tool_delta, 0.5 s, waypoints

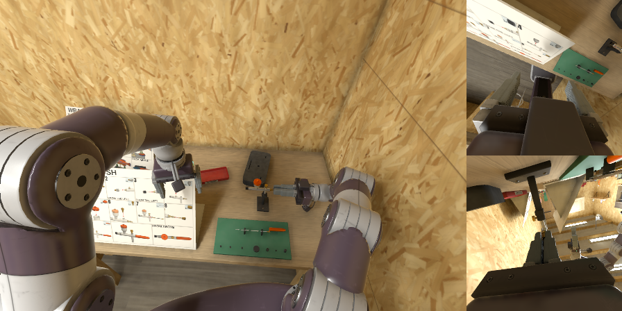R 169 700 489, -100 0 8, -8 -4 -100, 7. L -152 522 364, 0 100 0, 99 0 17, 94. Base. Camera 813, 0 72 69, 100 0 0

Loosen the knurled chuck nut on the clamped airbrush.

R502504500500501376493 L500500500500500500500 B500500500
